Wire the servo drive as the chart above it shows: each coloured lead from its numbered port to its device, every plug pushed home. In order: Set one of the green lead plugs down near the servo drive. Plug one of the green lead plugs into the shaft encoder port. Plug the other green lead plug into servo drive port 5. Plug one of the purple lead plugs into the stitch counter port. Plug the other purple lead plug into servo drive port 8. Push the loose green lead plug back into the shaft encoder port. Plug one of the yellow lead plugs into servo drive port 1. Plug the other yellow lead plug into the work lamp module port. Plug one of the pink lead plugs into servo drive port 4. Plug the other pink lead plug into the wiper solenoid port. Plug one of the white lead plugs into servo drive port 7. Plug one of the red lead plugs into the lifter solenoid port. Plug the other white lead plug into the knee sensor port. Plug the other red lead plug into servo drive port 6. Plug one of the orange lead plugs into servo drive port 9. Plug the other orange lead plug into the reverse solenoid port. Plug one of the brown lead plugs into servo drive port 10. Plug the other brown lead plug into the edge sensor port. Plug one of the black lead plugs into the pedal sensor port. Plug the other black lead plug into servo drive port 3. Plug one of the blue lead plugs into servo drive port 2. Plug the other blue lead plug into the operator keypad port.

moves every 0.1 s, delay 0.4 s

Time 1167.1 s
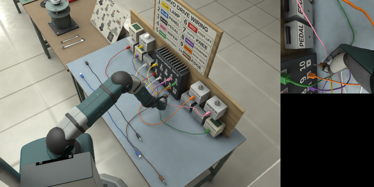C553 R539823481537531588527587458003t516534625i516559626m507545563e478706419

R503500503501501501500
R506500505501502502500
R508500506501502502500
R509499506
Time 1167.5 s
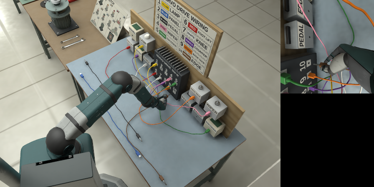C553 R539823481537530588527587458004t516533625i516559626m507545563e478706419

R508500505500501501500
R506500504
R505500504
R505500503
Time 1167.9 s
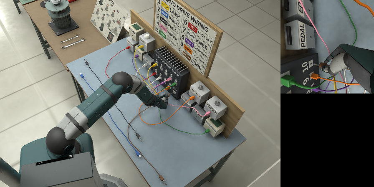C553 R542823484539530587524588459004t516533625i516559626m507545563e478708419

R503500502
hold
Rt500509498i502490497
hold
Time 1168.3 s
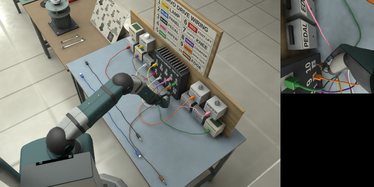C553 R544823485539531587523588458004t516533625i516559626m507545563e479710419

hold
R502500501
R504500503
R504500503
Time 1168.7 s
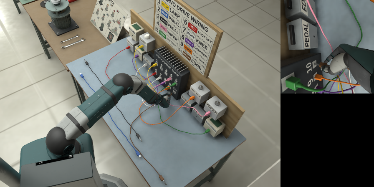C553 R545823485539531587523588458004t516533625i516559626m507545563e479710419

R504499502
R503499502t501511497i501488496
Rt502513496i502487495
R502500502t502514496i502485495
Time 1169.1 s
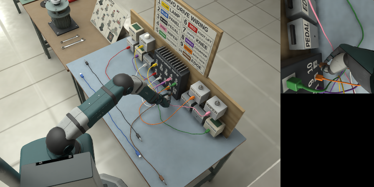C553 R546823486539531587523588458004t515533625i516559626m507545563e479711419

Rt502516495i503484494m500500499
Rt503520493i504479492
Rt504530487i506471486m500500501
Rt505532486i505468484m500500501
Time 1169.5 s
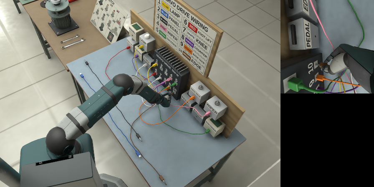C553 R546823486539531587523588458003t515534625i516559626m507545563e479711419

hold
Rm500500499
R503499503500501501500
R504499504
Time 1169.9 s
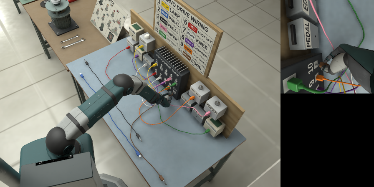C553 R546823486539531587523588458002t514534625i516558626m507545564e479711419

R505499505
R506500505500501501500
R506499505
R506499506
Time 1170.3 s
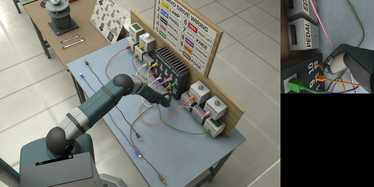C553 R547823487540531586522588458002t514534625i516558626m507545563e479711419

R507499507500500500500
R509499507
R510499508500501500500
R510499509
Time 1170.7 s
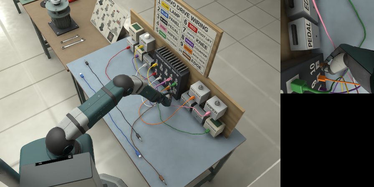C553 R548823487540532586521588457002t513534624i516558626m507545563e479712419

R511499510
R510500509t506532486
R508499507
R509500508
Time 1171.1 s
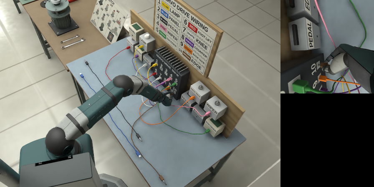C553 R549823488540533585520588457002t513535624i516559626m507545563e479713419

hold
hold
hold
R503500503t503517495i503483494
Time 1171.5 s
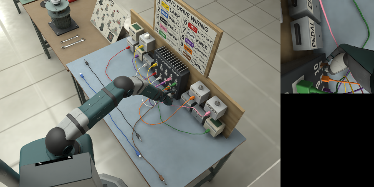C553 R551823489540533585519588457002t511535624i516558626m507545563e480715419

R499500500t500499500i500499500
R499500500t500498500i500502500
R498500498t500496500i500504500
R494497491t501492499i500508499m500500502
R490494484500501500500t502493500i499508499m500497504
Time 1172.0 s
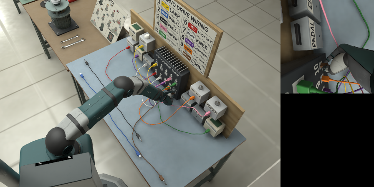C553 R550823489540533585520588457003t512534624i516559626m507545563e479713419

R486490479t502496500i499504500m500499507
R482487476500501500500t502500500m500500506
R477481475i500499500m500500503
R473475474m499500502
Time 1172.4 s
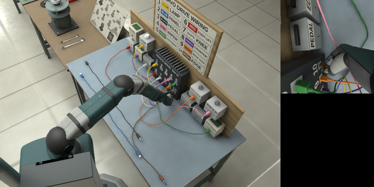C553 R548822486541533585520588457012t512528624i516565626m507545564e479709418

R470471473499498499500m499500502
R469470471498496497500m500500502
R471475465494490493500m500500502
R474480459489483488500m500500502
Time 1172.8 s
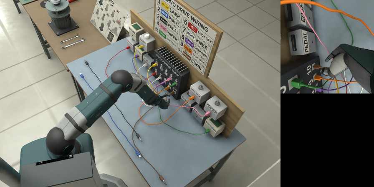C553 R538814474542532585519588457014t514526624i515568625m507543570e477695415

R479488455484477483500
R484494454481474480500m500501502
R487496455479473479500
R488497455478474479500
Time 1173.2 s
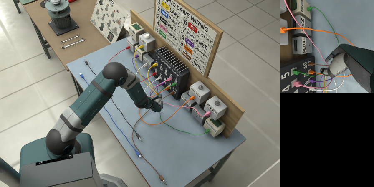C553 R527804462535535587531583454014t514526624i515568625m506543572e472679407

R490498455477475480500
R493500456475475480500
R497502457474476481500
R500504458474477482500
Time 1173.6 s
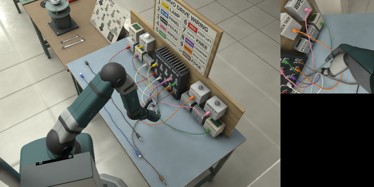C553 R519801439513556582574549454014t515526624i515568625m506544574e474673398

R502505459473477482500
R503506459471477483500
R503506460471478484500
R503507460470478485500
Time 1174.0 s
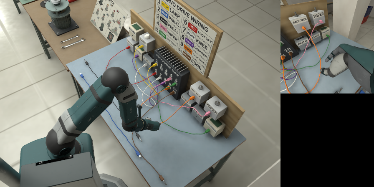C553 R516803419507581559596510474014t515526624i515568625m506544574e477671390

R503507460469478486500
R503507460469479487500
R502508460468479488500
R502509460467480489500
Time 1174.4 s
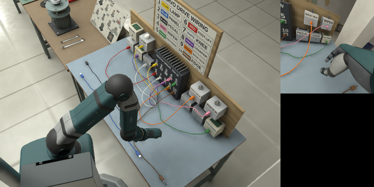C553 R518806401515596523598483510014t515526624i515568625m506544574e481673382

R503510460467480490500
R503512461467481491500
R505519464469484492500
R507526468473487494500
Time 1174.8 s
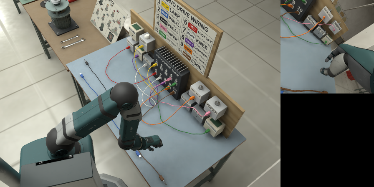C553 R519809385529595488587479544014t515526624i515568625m506544574e486676375

R506526477481491496500
R505520487489495498500
R502511494495498499500
hold
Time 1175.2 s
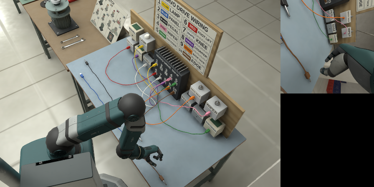C553 R522817366549575455568499573014t515526624i515568625m506544574e494688368

R500500499
hold
hold
hold
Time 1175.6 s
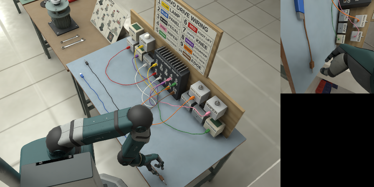C553 R523822363553569450565505576014t515526624i515568625m506544574e498695367

hold
R501504499
R502508497
R502512496500501500500
R503514496500501499500
R503516496500501499500
R503517497
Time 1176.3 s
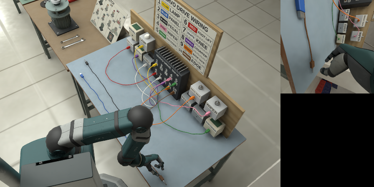C553 R524824362553569450565506576014t515526624i515568625m506544574e498696366

R502516498
R501514499500500500500
R500511499
R500508500
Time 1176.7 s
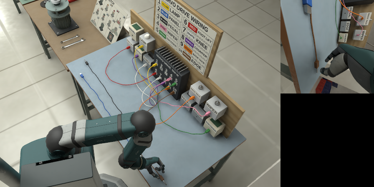C553 R525830360552568449566505575014t515526624i515568625m506544574e501704365

hold
hold
hold
Rt501504500i501495500
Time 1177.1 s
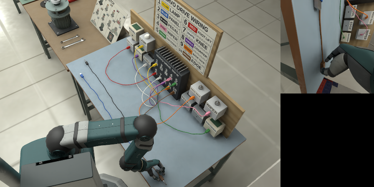C553 R525835360552568449566505575014t515526624i515568625m506544574e502709365

hold
Rt500504500i500494500
Rt500504500i501494500
Ri501494500
Rt500503500i501493499
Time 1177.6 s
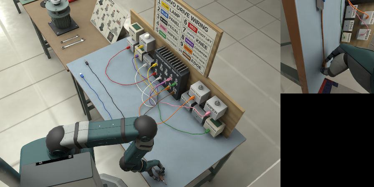C553 R525835360552568449566505575010t515529624i515566626m506544574e502709365

Rt500501500i501492499
Rt500505499i501492498m500500499
Rt501511497i502488496m500500497
Rt502517494i503484493
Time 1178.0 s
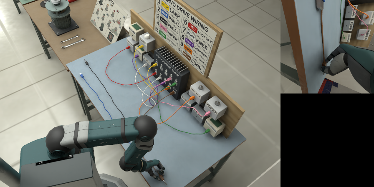C553 R525835360553568449566505575005t515532624i515561626m506544574e502709365

Ri503485494m500500497
Rt502517494i503484494m500500497
Rt502516495m500500497
Rm500500497
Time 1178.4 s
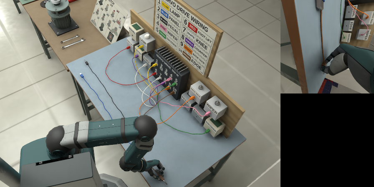C553 R525835360553568449566505575004t515533624i516559626m506544572e502709365

hold
R500496501m500500497
R502486504500499500500
R505476508499497500500t502514496i502486496m500500497
R506470512498495501500t502509498i501491498m500500497
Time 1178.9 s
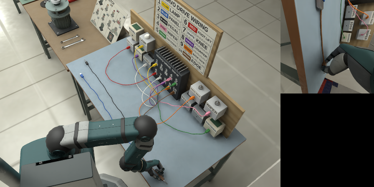C553 R525835360553568449566505575003t515533624i516559625m507544568e502709365

R511470521495491502500t501507498i500492498
R518473531490485503500m500501499
R523477540485479504500t502509497i501491497
R525481546481475504500t502511497i502490497
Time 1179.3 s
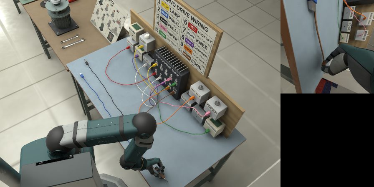C553 R527826363554568450563506577004t515533624i516559626m507544564e499699367

R526485549480473504500t502512496i502488496
R526490552480472504500t502514496i502487495m500500499
R524497553480471503500t502516495i502485494
R522504552479471502500t502517494i502484494
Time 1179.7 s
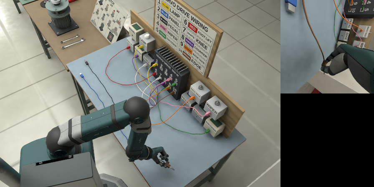C553 R535817377563562453542523588004t515532624i516559626m507545563e492685377

R521509552480471502500
R521511552480471502500
R521512551482472502500t502516495i503484494
R522514549485476501500
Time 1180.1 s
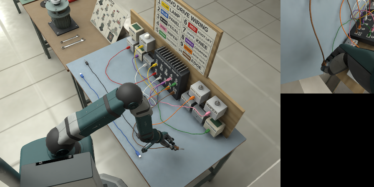C553 R549814401580551468498556583004t515533624i516558626m507545563e487684387

R523515544489480501500
R522514539491484500500
R519512532494489500500
R514509523497493500500
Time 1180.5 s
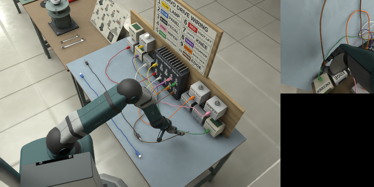C553 R558819420587547487470573561004t515533624i516559626m507545563e488693397

R508506514498496500500
Rt503514496i502487496
R500500502t502510497i501491497
Rt502508498i501493498
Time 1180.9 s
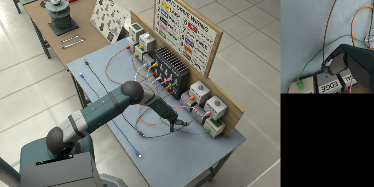C553 R568825437588547500458580543004t515533624i516559626m507545563e490704402

Rm500500501
hold
Rt501508498
hold
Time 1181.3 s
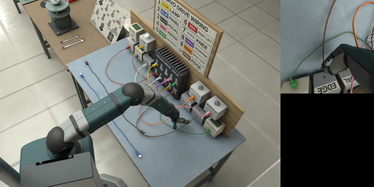C553 R569825438588547501457580542004t516533624i516559626m507545563e490705403

hold
R503499502499499501500
R506499504
R508499506499499501500
R509499506499499501500
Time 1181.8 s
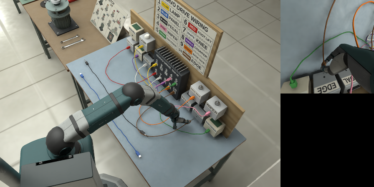C553 R569826439588547501457580542004t516533624i516559626m507545563e490705403

R508499505
R507500505
R505500504
R505500503
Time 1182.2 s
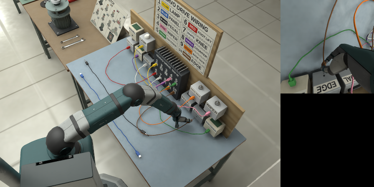C553 R572825441587548502455580540004t516533624i516559626m507545563e490708403

R503500502
hold
hold
hold
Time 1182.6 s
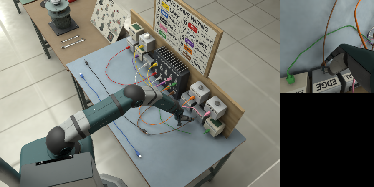C553 R574825442587549502455580540004t516533624i516559626m507545563e491710403

hold
R502500501
R504500502
R504500503
R504499503
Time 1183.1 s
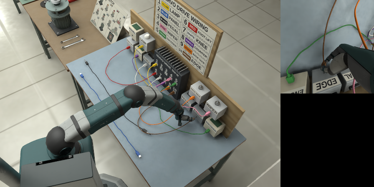C553 R574825443587548502455580540004t516533624i516559626m507545563e491710403

Rt501509497i501491497
Rt500510497i501490497
Rt500512497i501488496
Rt500513496i501486495m500500499
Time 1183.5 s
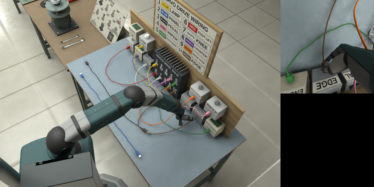C553 R576825443587549502455580540004t517533624i516559626m507545563e491712403

Rt501517494i503482493
Rt502526489i505473488m500500501
Rt503530487i506470486m500500501
Ri505469485
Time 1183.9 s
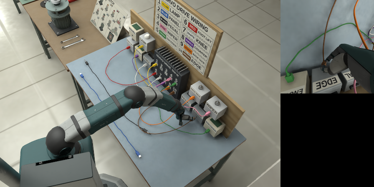C553 R576825443587549502455580540003t517534624i516559626m507545563e491712403

R502499501t502529487m500500499
R504499502
R505499504
R506499505
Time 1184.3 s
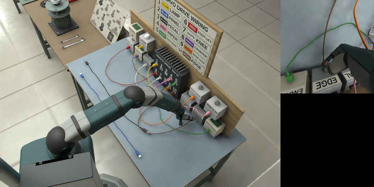C553 R576825443587549502455580540002t517535624i516559626m507545564e491712403

R506500504
R506500503
R507500504
R508500505
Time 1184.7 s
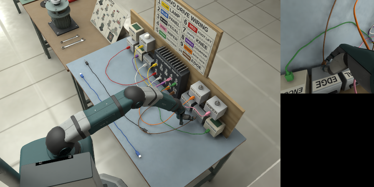C553 R577825444587549502455580540002t517535624i517559626m507545563e491713404

R509500506
R510500507
R512500508
R512500508
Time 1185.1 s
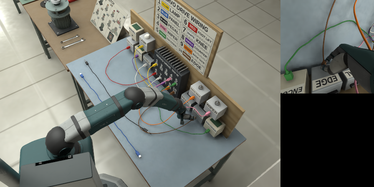C553 R578825445587549501454580539002t518535624i517559626m507545563e491714404

R512501508i505468484
R509500506
R510500506
hold
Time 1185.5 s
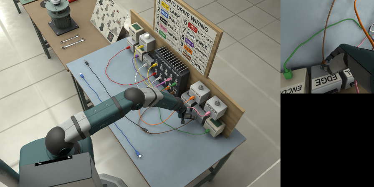C553 R580825446587549502454580539002t520535624i517559626m507545563e491717404

hold
hold
R504501502t499515495i502483494
R500500500t500499500i500499500
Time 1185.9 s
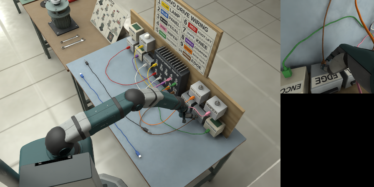C553 R580825447587549502454580539002t520535624i516559626m507545563e492718404

R499500499t500498500i500502500
R498499498t500497500i500504500
R493496492t499493500i500508499m500500502
R487491486t497492500i499508499m500497504
R481486479500501500500t496496500i499504499m500500505
